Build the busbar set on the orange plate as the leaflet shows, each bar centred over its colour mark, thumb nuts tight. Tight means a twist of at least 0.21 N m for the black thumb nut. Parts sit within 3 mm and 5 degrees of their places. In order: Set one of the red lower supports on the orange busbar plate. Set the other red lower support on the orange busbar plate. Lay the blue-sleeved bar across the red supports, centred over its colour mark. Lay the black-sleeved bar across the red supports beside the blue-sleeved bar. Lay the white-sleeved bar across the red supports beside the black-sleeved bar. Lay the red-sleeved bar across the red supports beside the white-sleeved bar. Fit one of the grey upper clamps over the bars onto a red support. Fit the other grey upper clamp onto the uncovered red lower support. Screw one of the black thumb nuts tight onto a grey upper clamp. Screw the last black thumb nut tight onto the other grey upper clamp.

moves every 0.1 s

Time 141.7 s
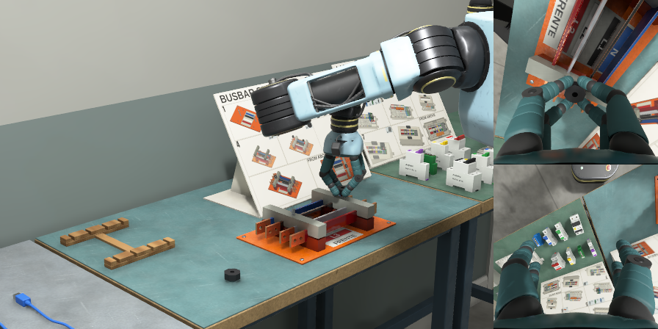C517 R641593730500600500406500467112t519434631i519566631m481566631r481434631e707553695 L555645671500600500409500542005t519510630i519489630m481490630r481510631e518584604

L500501498500574500500
L500501498500574500500t500499500i500503499m500502499r500497499
L500501498500574500500t500497499i500505498m500505498r500495497
L500501498500574500500t500496499i500506498m500506498r500494497
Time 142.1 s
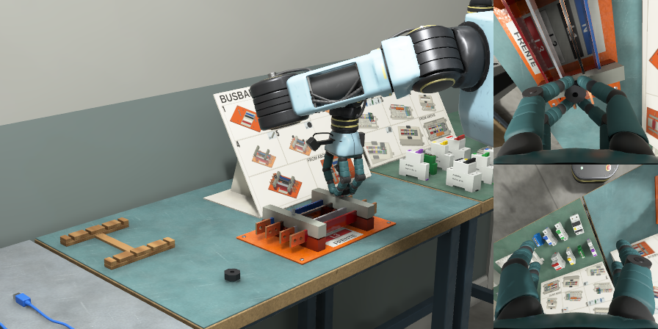C517 R641593730500600500406500467112t519434631i519566631m481566631r481434631e707553695 L555645671500600500467500594003t519509630i519490630m481490630r481509630e517581605

L500501498500574500500
L499500498500574500500m500504499
L499500499500574501500t499498499i500503499m500503499r500495498
L499500499500574501500t499499500i500502500m500501500r500497499
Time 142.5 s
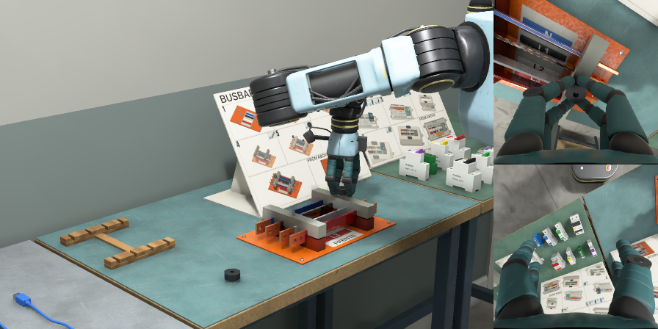C517 R641593730500600500406500467112t519434631i519566631m481566631r481434631e707553695 L555645671500600500546500589002t519509630i519491630m481491629r481509630e517580605

L499500499500574500500t499500500i500501500r500498499
L499500499500574500500i500501500m500499500r500498500
L499500499500574500500i500499500r500499500e498492502
L500500499500574500500t499500500
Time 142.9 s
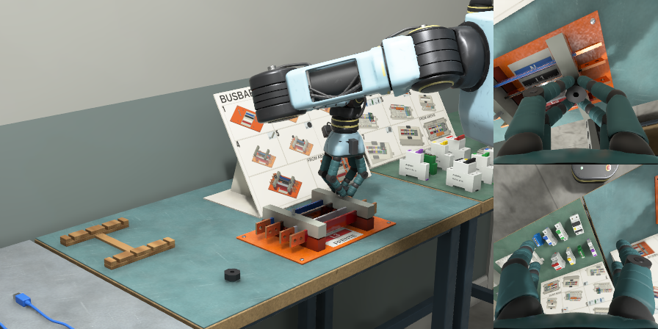C517 R641593729500600500406500467112t519434631i519566631m481566631r481434631e707553695 L555645671500600500596500528003t519510630i519490630m481491629r481510631e516578605

L500500499500574500500m500498501r500499500
L499500499500573500500
L499500499500573499500m500499500
L499500499500573500500r500498499
